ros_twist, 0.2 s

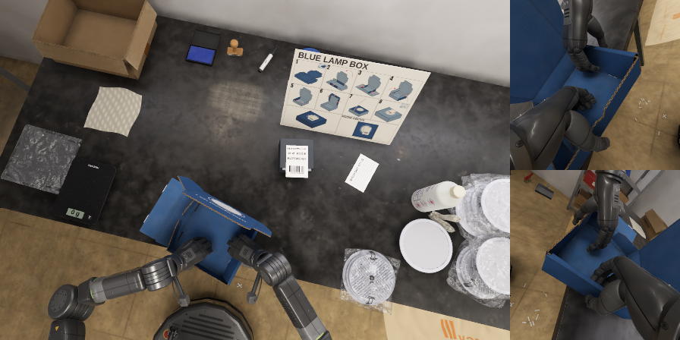R 557 -95 26, 0 0 -100, 27 96 0, 30, tips 15 27 124, 21 71 125, 4 72 125, -13 70 122, -28 69 109. L 509 50 23, -10 9 -99, -75 64 13, 71, tips 15 -3 124, 21 -93 125, 4 -87 125, -13 -91 122, -28 -93 108. Base. Camera 601 -127 1113, 22 5 -97, 22 -98 0

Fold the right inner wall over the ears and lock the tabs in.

right_twist: {linear: {x: -0.003, y: -0.010, z: 0.007}, angular: {x: 0.00, y: 0.00, z: 0.00}}
right_gripper: {position: 0.011}
right_thumb: {thumb_x: 0.004, thumb_y: 0.016, thumb_z: -0.002}
right_index: {index_x: -0.002, index_y: -0.015, index_z: -0.006}
right_middle: {middle_x: 0.000, middle_y: -0.008, middle_z: -0.004}
right_ring: {ring_x: 0.000, ring_y: -0.005, ring_z: -0.005}
right_little: {little_x: 0.000, little_y: 0.000, little_z: 0.000}
left_twist: {linear: {x: 0.000, y: 0.000, z: 0.000}, angular: {x: 0.00, y: 0.00, z: 0.00}}
left_gripper: {position: 0.072}
left_thumb: {thumb_x: 0.000, thumb_y: 0.000, thumb_z: 0.000}
left_index: {index_x: 0.000, index_y: 0.000, index_z: 0.000}
left_middle: {middle_x: 0.000, middle_y: -0.008, middle_z: -0.001}
left_ring: {ring_x: 0.000, ring_y: 0.000, ring_z: 0.000}
left_little: {little_x: 0.000, little_y: 0.000, little_z: 0.000}
cmd_vel: {linear: {x: 0.000, y: 0.000}, angular: {z: 0.00}}
